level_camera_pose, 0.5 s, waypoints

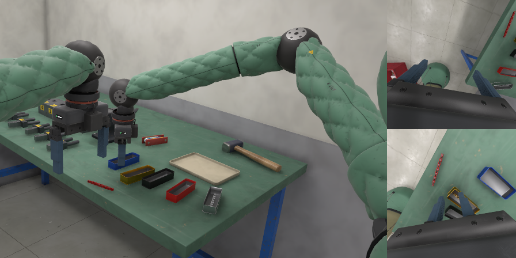R -177 460 1026, 0 100 0, -20 0 98, 34. L -209 330 715, 0 100 0, 53 0 85, 110. Camera 540, 3 31 95, 99 -11 0
R456615507500600500480500598034 L448582429500600500553500585110

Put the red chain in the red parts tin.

R443619497500600500537500593034 L448582428500600500553500585110
